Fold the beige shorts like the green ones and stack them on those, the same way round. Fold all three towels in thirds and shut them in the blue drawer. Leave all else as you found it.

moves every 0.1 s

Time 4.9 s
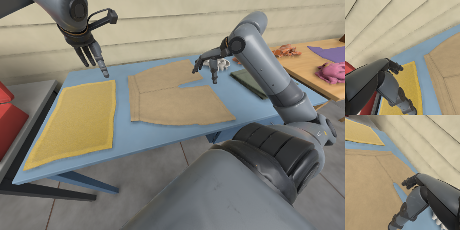C551 R534577373500600501436500577096t517487622i529606624m506607625r482607621e602579301 L429559356500600500564500423096t517513622i529394623m506393625r482393621e404523257 E461551

hold
E490497
E464488
E432477
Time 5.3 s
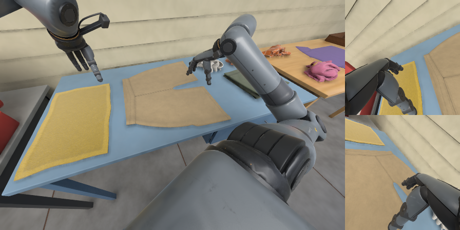C549 R523578375500600501430500571096t517487622i529606624m506607625r482607621e596580308 L420560349500600500570500428096t517513622i529394623m506393625r482393621e403524249 E456549

E405469
E396466
E407469
E437479
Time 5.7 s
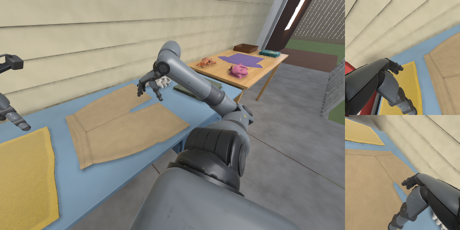C542 R464580372500600501407500537096t517487622i529606624m506607625r482607621e558582340 L380562307500600500593500462096t517513622i529394623m506393625r482393621e404526208 E433542

hold
hold
hold
hold
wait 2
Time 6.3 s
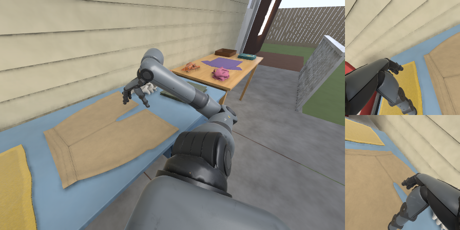C540 R453581369500600501405500530096t517487622i529606624m506607625r482607621e549583344 L374562297500600500595500469096t517513622i529394623m506393625r482393621e407527201 E428540

hold
E509500
E528500
E554500
E582500
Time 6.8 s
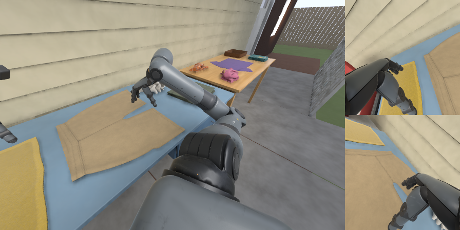C540 R467581372500600501408500539096t517487622i529606624m506607625r482607621e560583338 L381562309500600500592500460096t517513622i529394623m506393625r482393621e404527210 E434540

E609500
E632500
E651500
E664500
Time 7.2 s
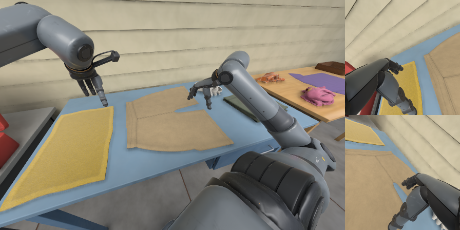C540 R542581369500600501440500580096t517487622i529606624m506607625r482607621e605583293 L436562358500600500559500419096t517513622i529394623m506393625r482393621e406527261 E464540

E670500
E670500
E665500
E654500
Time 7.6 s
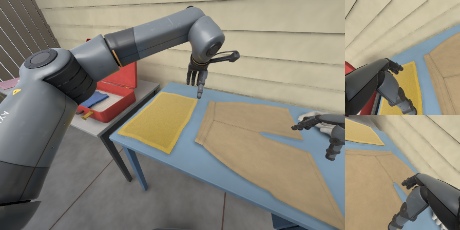C540 R623581305501600500510500600096t517487622i529606624m506607625r482607621e618583206 L536562367500600500490500401096t517513622i529394623m506393625r482393621e449527316 E507540

E636500
E613500
E586500
E556500
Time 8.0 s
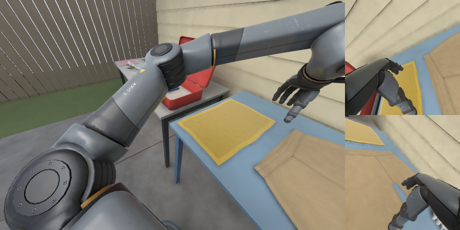C540 R642581232501600500559500581096t517487622i529606624m506607625r482607621e588583149 L600562329500600500440500420096t517513622i529394623m506393625r482393621e498527330 E537540

hold
hold
hold
hold
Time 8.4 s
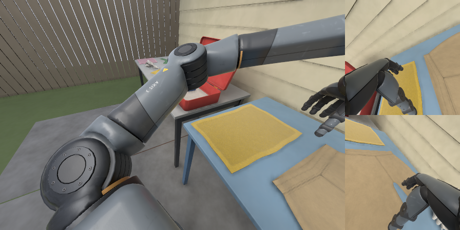C540 R641581217501600500567500574096t517487622i529606624m506607625r482607621e579583140 L609562318500600500433500426096t517513622i529394623m506393625r482393621e508527329 E543540

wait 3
R500499500 L500499500
R500495500e500495500 L500495500e500495500
R500489500e500489500 L500489500e500489500
R499484500e499483500 L499483500e500483500
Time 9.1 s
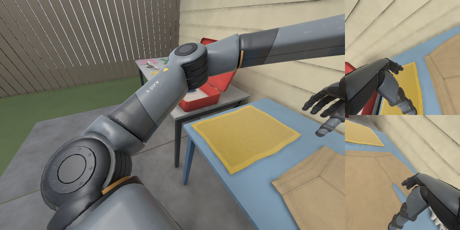C540 R641580217501600500567500574096t517487622i529606624m506607625r482607621e579583140 L609562318500600500433500426096t517513622i529394623m506393625r482393621e508527329 E543540

R499479500e500480500 L499480500e500480500
R500475500e502478501 L500476500e500478499
R500474500e503477501 L500474500e500477499
R500478500e501479500 L500477500e500479500
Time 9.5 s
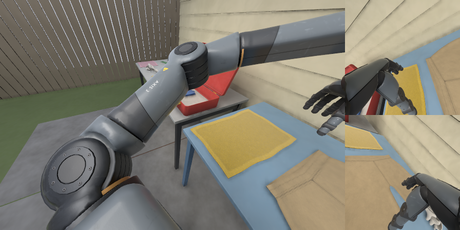C540 R641579217500600500567500574096t517487622i529606624m506607625r482607621e580583140 L609561318500600500433500426096t517513622i529394623m506393625r482393621e508527329 E543540

R500478500e501479500 L500477500e500479500
R500480500e500480500 L500480500e500480500
R499480500e500480500 L500480500e500480500
R499480500e499480500 L500481500e500480500
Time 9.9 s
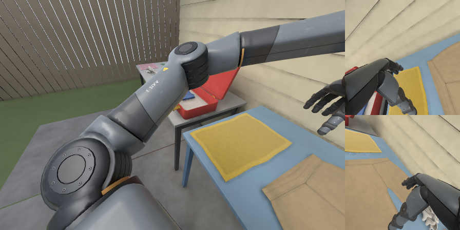C540 R641579217501600500567500574096t517487622i529606624m506607625r482607621e580583140 L609560319500600500433500426096t517513622i529394623m506393625r482393621e508527329 E543540

R500479500e500479500 L499480500e500479500
R500479500e500479500 L499480500e500480500
R500480500e500480500 L500480500e500480500
R500481500e500480500 L500480500e500480500
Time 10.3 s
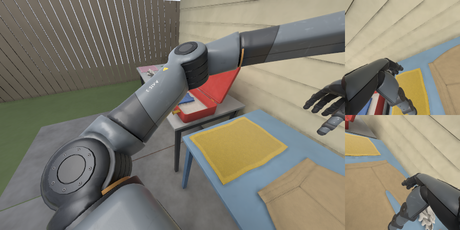C540 R641579217501600500567500574096t517487622i529606624m506607625r482607621e580583140 L609561319500600500433500426096t517513622i529394623m506393625r482393621e508527329 E543540

R500481500e500481500 L500480500e500480500
R500480500e500481500 L500480500e500480500
R499479500e500480500 L500480500e500480500
R499480500e500480500 L499480500e500480500
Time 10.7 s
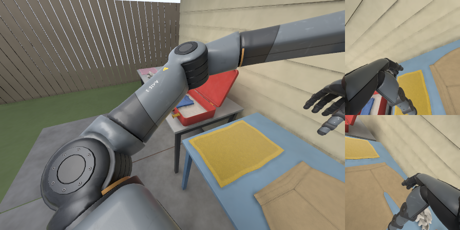C540 R641579217501600500567500574096t517487622i529606624m506607625r482607621e580583140 L609561318500600500433500426096t517513622i529394623m506393625r482393621e508527329 E543540

R500482500e500481500 L499481500e500481500
R500481500e500481500 L500481500e500482500
R500481500e499481500 L500482500e500482500
R500485500e498482499 L500486500e500483501
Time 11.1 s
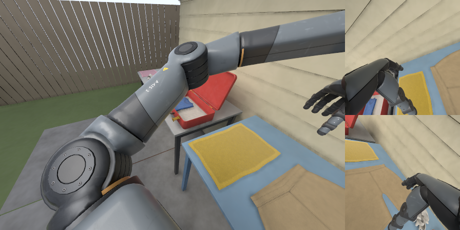C540 R641579217501600500567500574096t517487622i529606624m506607625r482607621e580583140 L609561318500600500433500426096t517513622i529394623m506393625r482393621e508527329 E543540

R500491500e497487499 L500491500e500487502
L500496500
hold
hold
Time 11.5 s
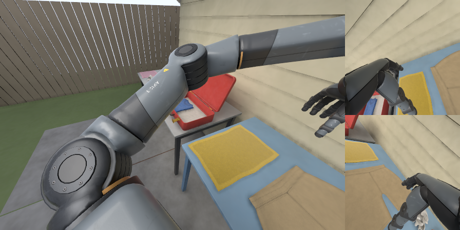C540 R641581217501600500567500574096t517487622i529606624m506607625r482607621e579583140 L609563318500600500433500426096t517513622i529394623m506393625r482393621e508527329 E543540

hold
hold
B500500499
L499499500 B500500491
B500500476
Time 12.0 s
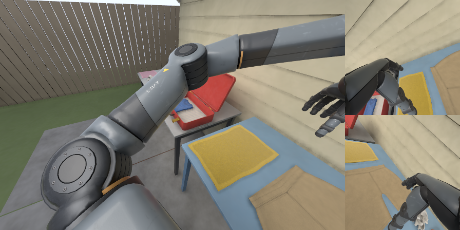C540 R641581217501600500567500574096t517487622i529606623m506607625r482607621e579583140 L609562318500600500433500426096t517513622i529394623m506393625r482393621e508527329 E543540

R500500499 L501499499 B500500459
R500500497 L502499497 B500500445
B500500435
R500500497 B500500431
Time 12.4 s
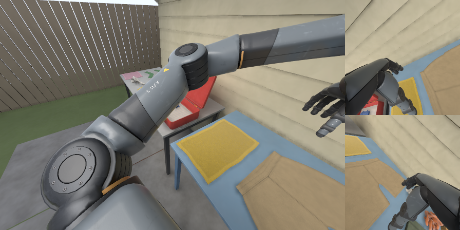C540 R641581217501600500567500574096t517487622i529606623m506607625r482607621e579583140 L609562318500600500433500426096t517513622i529394623m506393625r482393621e508527329 E543540

L499500499 B500500432
B500500436
L499500501 B500500444
B500500457
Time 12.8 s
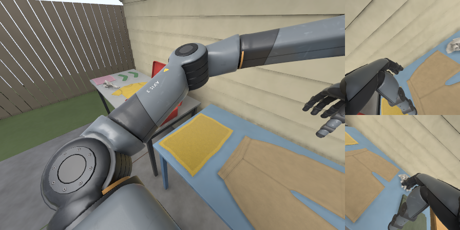C540 R641581216501600500567500574096t517487622i529606623m506607625r482607621e578583140 L609562318500600500433500426096t517513622i529394623m506393625r482393621e509527329 E543540

R500499501 B500500473
R499499503 L499500502 B500500489
R499499504 L497500504
hold
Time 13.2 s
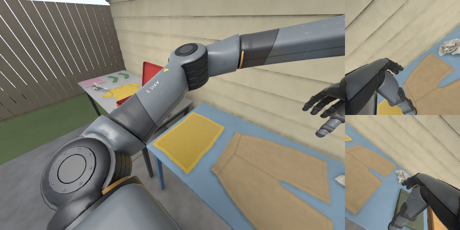C540 R641581217501600500567500574096t517487622i529606623m506607625r482607621e579583140 L609562318500600500433500426096t517513622i529394623m506393625r482393621e508527330 E543540

L499499501
hold
hold
hold
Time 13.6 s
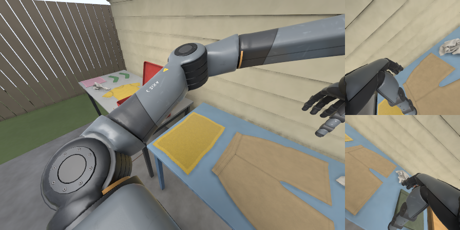C540 R641581217501600500567500574096t517487622i529606623m506607625r482607621e579583140 L609562318500600500433500426096t517513622i529394623m506393625r482393621e508527329 E543540

hold
hold
E494500
E476502
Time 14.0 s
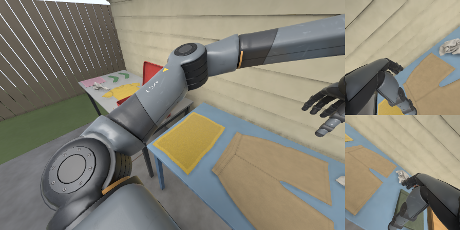C540 R641580218501600500567500575096t517487622i529606623m506607625r482607621e579583140 L609562319500600500433500426096t517513622i529394623m506393625r482393621e508527329 E543540

E448504
E416506
E387507
E364509
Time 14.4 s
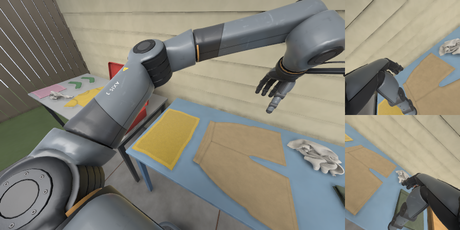C541 R639580262501600500541500591096t517487622i529606623m506607625r482607621e603582169 L578562348500600500458500409096t517513622i529394623m506393625r482393621e478526328 E525541

E348510
E341510
E344510
E356510
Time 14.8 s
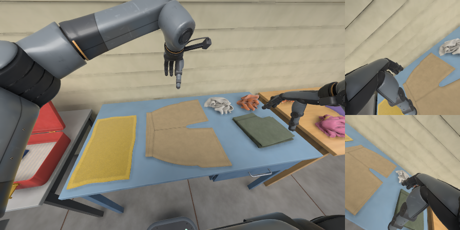C544 R591579343500600500476500597096t517487622i529606623m506607625r482607621e620581248 L489561373500600500524500403096t517513622i529394623m506393625r482393621e423525295 E487544

E376508
E403507
E436504
hold
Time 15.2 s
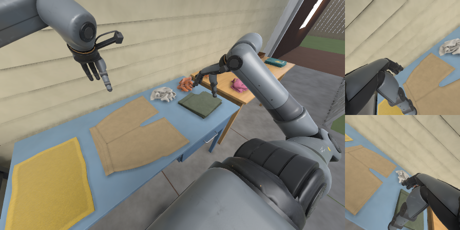C546 R531579373500600501434500575096t517487622i529606623m506607625r482607621e600581302 L427561353500600500565500424096t517513622i529394623m506393625r482393621e404525254 E460546

hold
hold
hold
hold
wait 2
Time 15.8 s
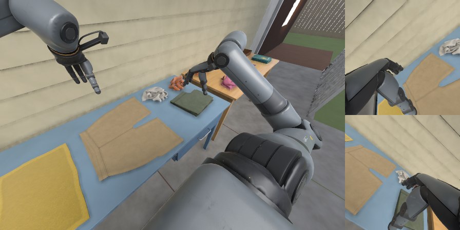C546 R524579375500600501431500572096t517487622i529606623m506607625r482607621e597581307 L421560350500600500569500428096t517513622i529394623m506393625r482393621e403525250 E457546

B504500500
B515500500
B531500500
B544500500
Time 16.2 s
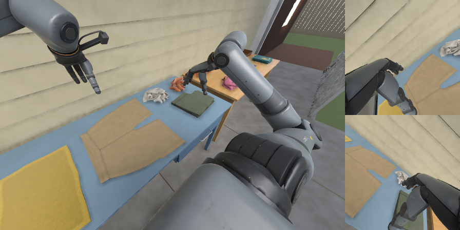C546 R524578375500600501431499572096t517487622i529606623m506607625r482607621e595581309 L420559350499600501569501428096t517513622i529394623m506393625r482393621e401525252 E457546

B552500500
B554500500
B549500499
B538500499
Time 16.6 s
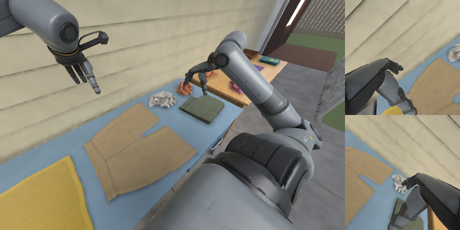C546 R524579374501600500431500572096t517487622i529606623m506607625r482607621e598581305 L421561349500600500569500428096t517513622i529394623m506393625r482393621e404525248 E457546

B524500499
hold
hold
hold
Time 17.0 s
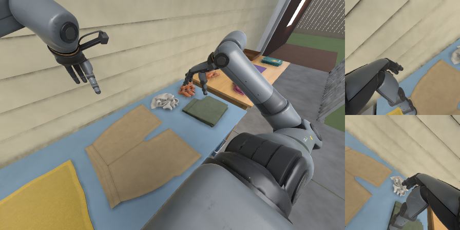C546 R524579374500600500431500572096t517487622i529606623m506607625r482607621e597581307 L421561350500600500569500428096t517513622i529394623m506393625r482393621e403525249 E457546

hold
hold
hold
hold
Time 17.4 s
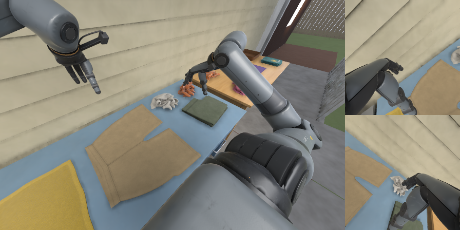C546 R524579374500600500431500572096t517487622i529606623m506607625r482607621e597581306 L421561350500600500569500428096t517513622i529394623m506393625r482393621e403525249 E457546

hold
hold
R500503499e500503500 L500503499e500503500
R499510500e500510500 L499511501e500510500
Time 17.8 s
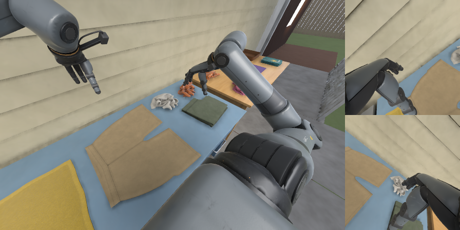C546 R524579375500600501431500572096t517487622i529606623m506607625r482607621e596581307 L421560350500600500569500428096t517513622i529394623m506393625r482393621e402525250 E457546

R499519501e500518500 L499519501e500518500
R500524501e500523499 L500524500e499522500
R501526500e500523498 L500525499e499523500
R500522499e500521499 L500522500e500521500
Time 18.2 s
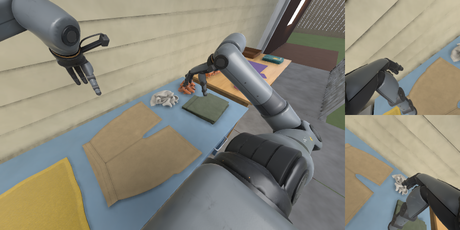C546 R524580375500600500431500572096t517487622i529606623m506607625r482607621e597582306 L421562350500600500569500428096t517513622i529394623m506393625r482393621e402525249 E457546

R500521499e500521500 L500521500e500521500
R500517500e500519502 L500517500e501520500
R500510500e500514503 L500510499e501515500
hold
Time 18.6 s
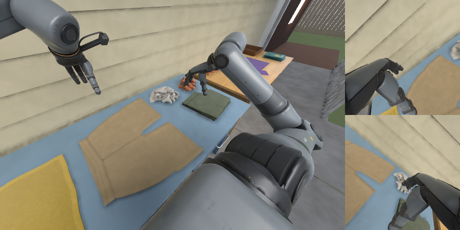C546 R524579374500600501431500572096t517487622i529606623m506607625r482607621e597581307 L421561350500600500569500428096t517513622i529394623m506393625r482393621e403525249 E457546

hold
hold
L500501500
hold
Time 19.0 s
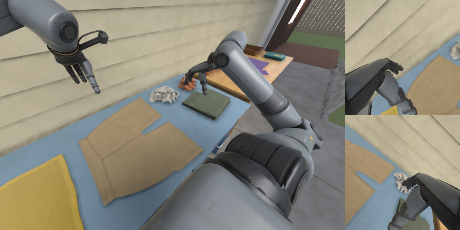C546 R524579375500600501431500572096t517487622i529606623m506607625r482607621e597581307 L421560350500600500569500428096t517513622i529394623m506393625r482393621e403525250 E457546

E510502
R500500500 E536507
E568514
E591519
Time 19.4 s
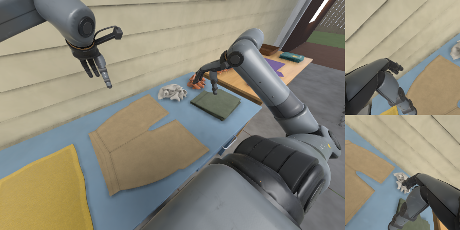C547 R541578371500600500440500580096t517487622i529606623m506607625r482607621e605580295 L436560359500600500560500420096t517513622i529394623m506393625r482393621e405524262 E464547

E596520
E578516
hold
hold
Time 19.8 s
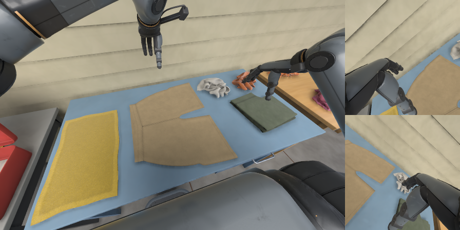C551 R586577348500600500471500596096t517487622i529606623m506607625r482607621e619579255 L483559373500600500528500404096t517513622i529394623m506393625r482393621e421523293 E484551

hold
hold
hold
hold
hold
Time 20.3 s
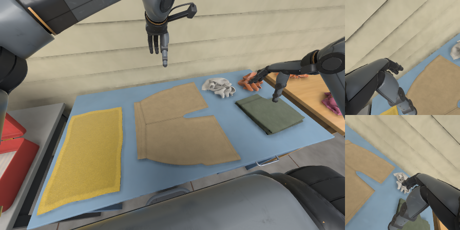C552 R589577346500600500474500596096t517487622i529606623m506607625r482607621e620579252 L486559374500600500526500403096t517513622i529394623m506393625r482393621e422523295 E486552

R495500508t500504501i500496501m500496500r500496500 L496501500t500496501i500504501m500504500r500505500
R489500519t500509502i499491501m500490500r501490500 L492502501t500491502i499509501m500510500r501510500
R482501530t500510501i499489501m500488500r501488500 L486503503t500490501i499511501m500512500r501512500
R477502538t500512501i499488500m500488500r501489500 L483505504t500488501i499512500m500512500r501512500
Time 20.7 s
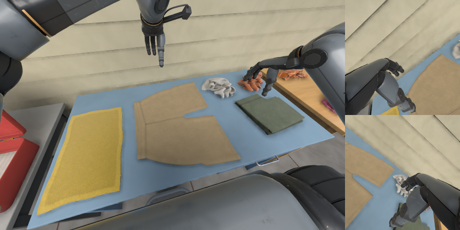C552 R583577356500600500474500596083t517497624i528595625m506596625r483596621e621574258 L482560374500600500526500403083t517503624i528405625m506404625r483404621e420524294 E486552

R474503541t500512500i499488500m500488500r501488500 L482507504t500488500i499512500m500512500r501512500
R474503542t500512500i499488500m500488500r501488500 L482508504t500489500i499512500m500512500r501512500
R475505541t500511500i499488500m500488500r501488500e497460532 L482509503t500489500i499512500m500512500r501512500
R475506540t500502500i500499500m500499500r501494500e494455529 L483510503t500498500i500501500m500501500r501506500
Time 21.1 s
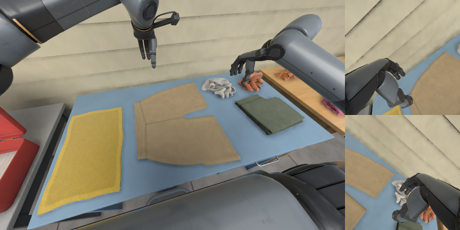C552 R572580373501600499474501596054t517510624i527581625m506582625r484582621e621559273 L474564376500600500526500403055t517490624i527419625m506418625r484419621e414526292 E486552

R478506534t500511499i500495499m500497499r500495500e492458524 L484511503t500489499i500505499m500502499r500505500
R484505528t500502500i500497500m500496500e491476522 L487510502t500498500i500503500m500504500
R486505526t500503500m500495500e491503525 L488509502t500497500m500505500
R483509531t500505500i500497500m500499500e487527535 L487513502t500497500i500502500m500501500
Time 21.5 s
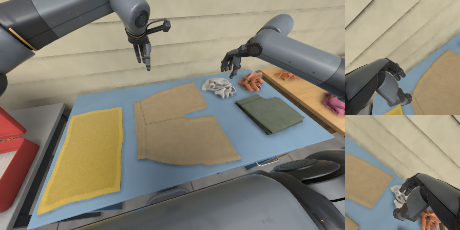C552 R565582386501600500474500597047t517514624i526578625m506579624r485578621e617548284 L468568377500600500526500403048t517486624i526422625m506421624r485422621e410528291 E486552

R478513537t501516498i499492499m500497499 L484517504t501486498i499507499m500502499
R474515541t500501500i500501500m500499500 L482520505t500499500i500501500m500501500
R473516540t500496500 L481523504i500498500
R474517538 L481524503
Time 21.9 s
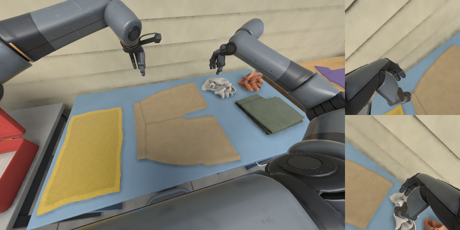C552 R554588403500600499474501597043t517518623i526577625m506578624r485578621e607562301 L460577378500600500526500403043t517483624i526423624m506422624r485422621e406532289 E486552

R476519537 L482527503
R478522537 L482530503
R479525536 L482532504
R480527535 L482536504
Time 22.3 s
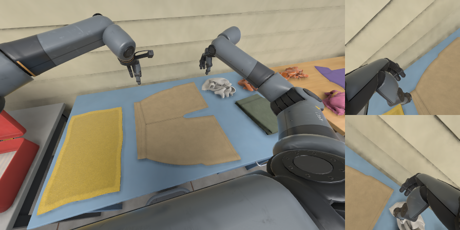C552 R545598419500600500474500597045t517516623i526578625m506578624r485578621e591568315 L452591380500600500526500403046t517484624i526422624m506422624r485422621e401538288 E486552

R481529533501500500500 L482539504
R483532530 L483541504
R486534527 L483543504
R489537523 L486546503
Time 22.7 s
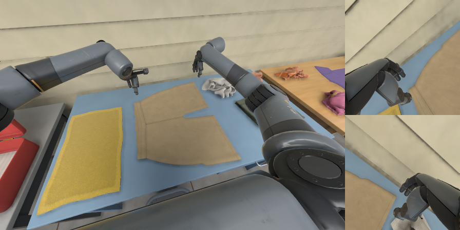C552 R538612432500600499474501597045t517516623i526578625m506578624r485578621e575571323 L445609382500600500526500403046t517484624i526422624m506422624r485422621e398546287 E486552

R491539518 L488546503
R493542514 L490546502
R495544510 L493545502
R497539507 L494539501
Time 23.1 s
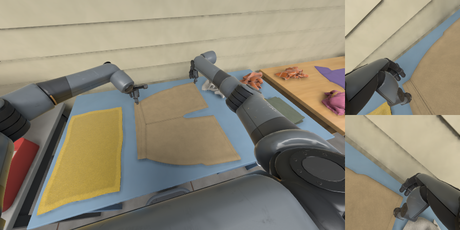C552 R535629437500600500474500596045t517516623i526578625m506578624r485578621e559574326 L441630382500600500526500403046t517484624i526422624m506422624r485422621e399555287 E486552

R499529504 L495529501
R500515502 L498516500
hold
R500500500
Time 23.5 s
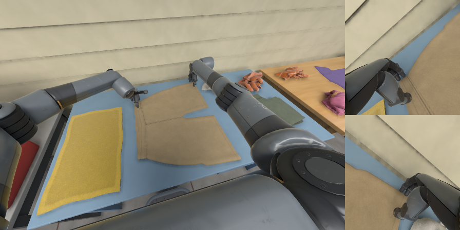C552 R535635438500600500474500597045t517516623i526578625m506578624r485578621e550573327 L440635383500600500526500403046t517484624i526422624m506422624r485422621e400558288 E486552

hold
R500501500
hold
hold
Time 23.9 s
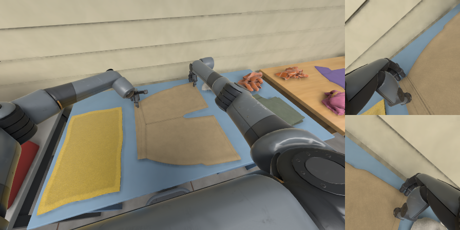C552 R535635438500600500474500597045t517516623i526578625m506578624r485578621e550573327 L440635383500600500526500403046t517484624i526422624m506422624r485422621e400558288 E486552

R499502500 L500502499
R500503500 L500506499
L500506499
hold
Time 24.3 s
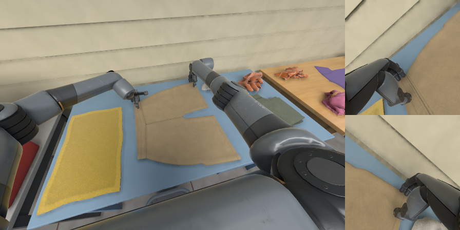C552 R534636439500600500474500597045t517516623i526578625m506578624r485578621e547571328 L440637382500600500526500403046t517484624i526422624m506422624r485422621e400559288 E486552

hold
hold
R500499500e509505498
Re513508498
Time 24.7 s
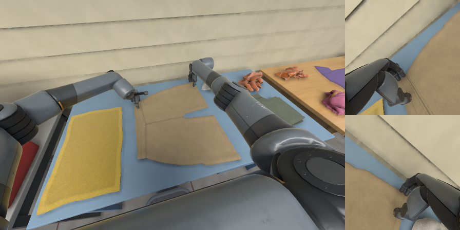C552 R534635439500600500474500597045t517516623i526578625m506578624r485578621e548572328 L440636382500600500526500403046t517484624i526422624m506422624r485422621e400559288 E486552

R501499500 L500499500
Re509509498 Le499502500
hold
Re511513498 Le498506499
